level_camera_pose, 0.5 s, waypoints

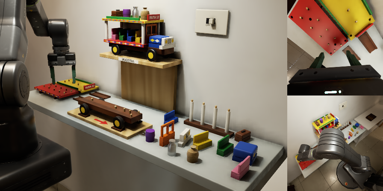R -342 342 1223, 0 100 0, 98 0 19, 74. Base. Camera 1222, 0 32 95, 100 -1 0
R414585556500600500598500519074 B500500500

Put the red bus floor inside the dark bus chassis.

R399590573500600500600500500074
